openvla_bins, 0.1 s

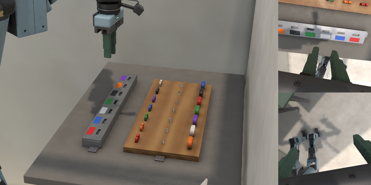R -597 -15 898, -1 90 44, -72 30 -63, 110. L -86 -121 1367, -1 90 44, -32 41 -85, 24. Base. Camera 720, 1 -90 -44

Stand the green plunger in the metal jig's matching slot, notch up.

128 128 128 128 128 128 255 133 132 129 128 116 123 43 128 128 128
